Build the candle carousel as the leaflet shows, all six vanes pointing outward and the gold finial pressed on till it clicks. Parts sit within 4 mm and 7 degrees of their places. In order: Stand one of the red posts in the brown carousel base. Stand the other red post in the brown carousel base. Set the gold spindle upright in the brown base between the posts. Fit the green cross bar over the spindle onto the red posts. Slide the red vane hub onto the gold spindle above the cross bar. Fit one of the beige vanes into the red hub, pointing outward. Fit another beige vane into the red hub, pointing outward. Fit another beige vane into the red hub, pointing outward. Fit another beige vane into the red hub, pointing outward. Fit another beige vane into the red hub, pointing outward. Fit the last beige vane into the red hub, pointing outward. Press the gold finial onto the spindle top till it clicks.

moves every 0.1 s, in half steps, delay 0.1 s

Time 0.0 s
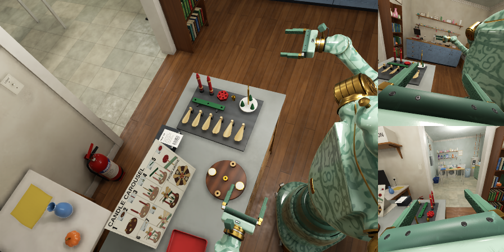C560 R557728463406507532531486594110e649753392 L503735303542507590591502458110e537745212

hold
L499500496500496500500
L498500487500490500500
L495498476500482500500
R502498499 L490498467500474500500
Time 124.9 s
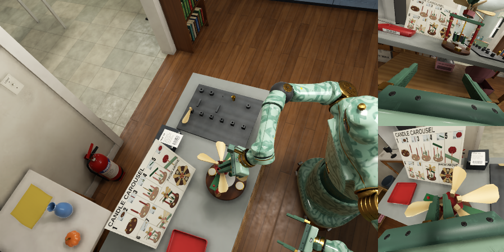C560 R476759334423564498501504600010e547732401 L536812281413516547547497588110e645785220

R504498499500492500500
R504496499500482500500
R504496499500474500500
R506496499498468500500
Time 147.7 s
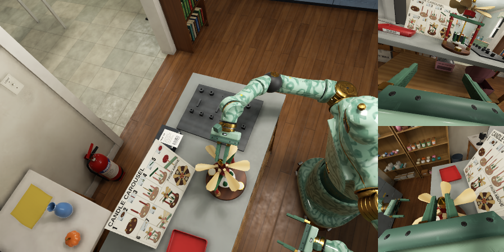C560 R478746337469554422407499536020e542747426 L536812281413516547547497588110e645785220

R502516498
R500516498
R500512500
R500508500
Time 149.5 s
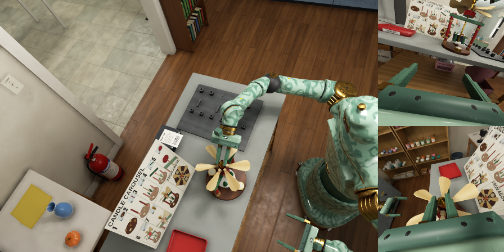C560 R478753337469555422407499536020e541750428 L536812281413516547547497588110e645785220

hold
hold
R500508500
R500516500
R502518502
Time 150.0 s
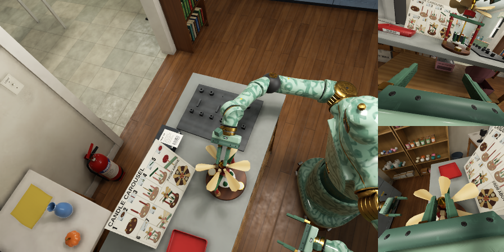C560 R478754337469555422407499536020e541751428 L536812281413516547547497588110e645785220

R502518502
R502520502500500500500
R500526500
R498526498
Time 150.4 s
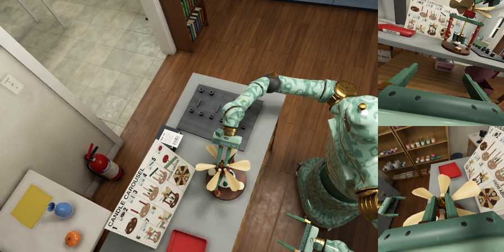C560 R479756337469554422407499536020e541753430 L536812281413516547547497588110e645785221

hold
hold
hold
R498520498
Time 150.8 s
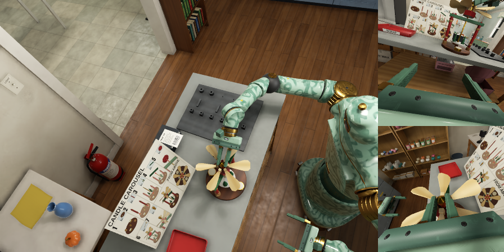C560 R479758337469553421407499536021e541754431 L536812281413516547547497588110e645785220

R498522498
R498524500
hold
hold
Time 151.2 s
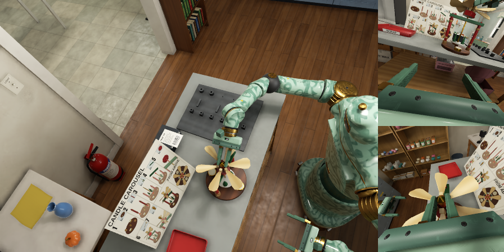C560 R479758338469553421407499536021e541755431 L536812281413516547547497588110e645785220

hold
R498522498
R498524498
hold
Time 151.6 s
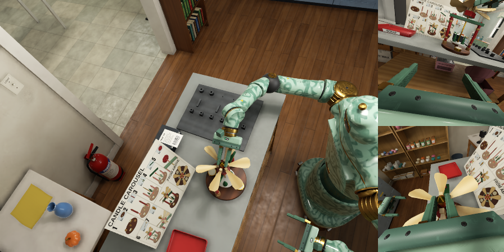C560 R479758338469553421407499536021e541755431 L536812281413516547547497588110e645785220

R495524497
hold
hold
R497514496
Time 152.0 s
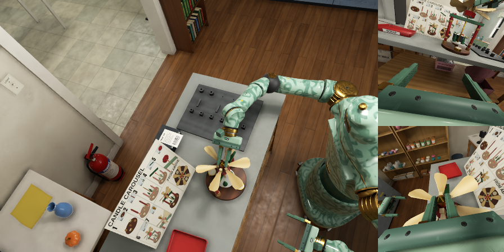C560 R479758338469553421407499536020e541755431 L536812281413516547547497588110e645785220

R497504496
R497496496
R498490498
R500488500
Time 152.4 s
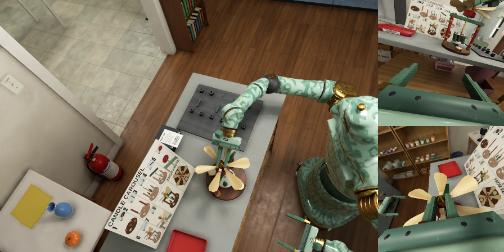C560 R478758337469555422407500536020e541754430 L535812281413516547547497588110e645785220

R502490502
hold
hold
hold
R502502500500502500500
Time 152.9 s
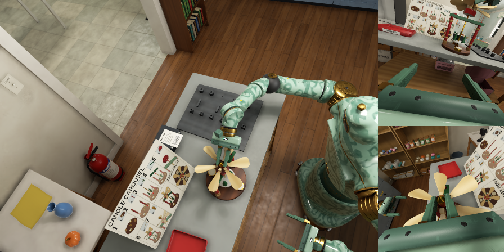C560 R478757337469555422407499536020e541753429 L536812281413516547547497588110e645785220

R502506500500506500500
R500508500500506500500
R500506500500506500510
R500504500500504500505
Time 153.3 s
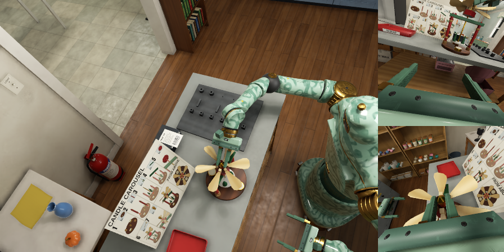C560 R478758337467555423408499540023e541753430 L536812281413516547547497588110e645785220

hold
R502500502500504500500
R502500502500508500500
R500500500500508500500
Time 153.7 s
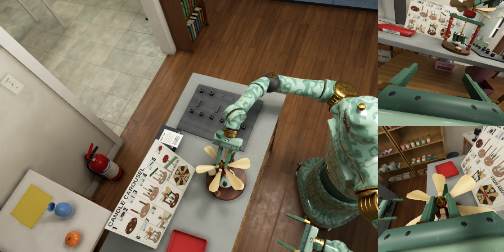C560 R478758337464555425410499543026e541753431 L536812281413516547547497588110e645785220

R500500500500506500500
hold
hold
hold
R500500500500506500500
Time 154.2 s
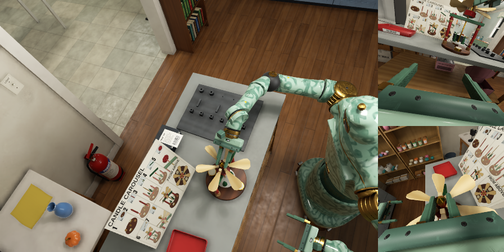C560 R478758337461555426411499546026e541752431 L536812281413516547547497588110e645785220

R500500500500512500500
R502500500500512500500
R502500500500512500500
R500500500500510500500
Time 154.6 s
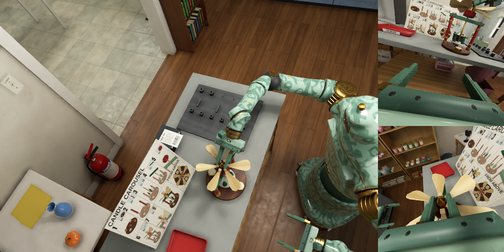C560 R478758337456554429415499553026e542751432 L536812281413516547547497588110e645785220

R500500500500508500500
hold
hold
hold
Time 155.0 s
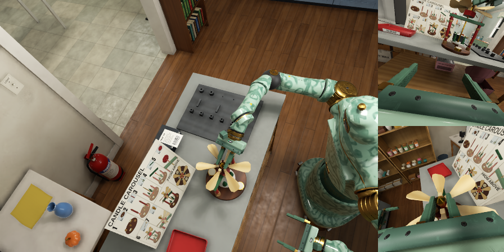C560 R478758337452554431418499557026e542750432 L536812281413516547547497588110e645785220

R500500500502496500500
R500500500500492500500
R500500500500490500500
R500500502500492500500
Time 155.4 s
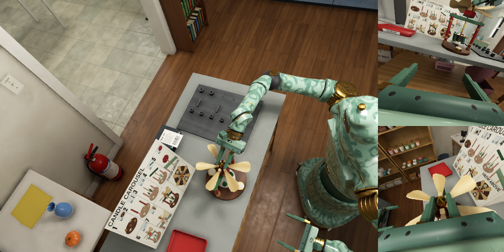C560 R478758337454555430416499554026e542751432 L536812281413516547547497588110e645785220

hold
hold
R502500500500498500500
R502498500500496500503
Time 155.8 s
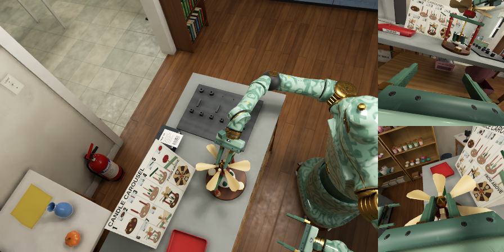C560 R478758337457555428414499551026e542751432 L536812281413516547547497588110e645785220

R502486500500496500500
R505472505500498500510
R513460518
R521454535500500500511
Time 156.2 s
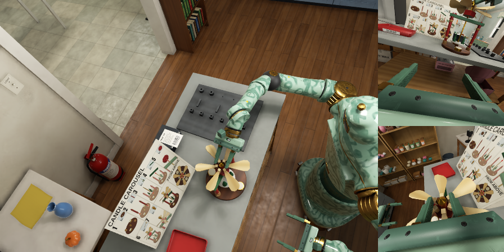C560 R478756338459555427413499549039e542750432 L536812281413516547547497588110e645785220

R533462558
R541474573500500500510
R544480580
R544482579502500500507
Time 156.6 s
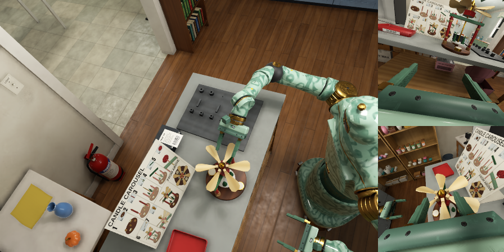C560 R484748349458554427413499549060e546747442 L536812281413516547547497588110e645785221

R540484567
R532486554500498500503
R524492539
R516496526
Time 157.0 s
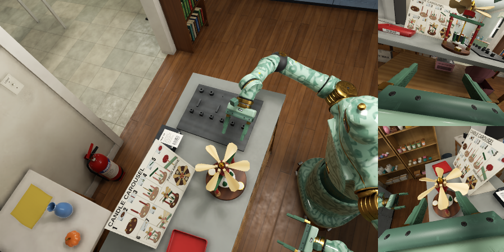C560 R493744364458554427413499549070e554748456 L536812281413516547547497588110e645785221

R508496513
hold
hold
hold
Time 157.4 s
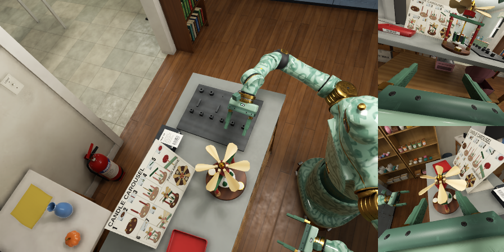C560 R495744368458555427413499549070e556748458 L536812281413516547547497588110e645785221

hold
hold
hold
hold
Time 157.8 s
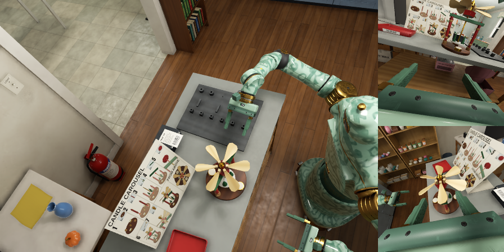C560 R495744368459555427413499549070e556748458 L536812281413516547547497588110e645785220

hold
hold
hold
hold
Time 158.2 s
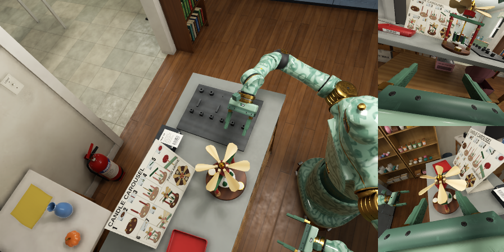C560 R495744368459555427413499549070e556748458 L536812281413516547547497588110e645785220

done
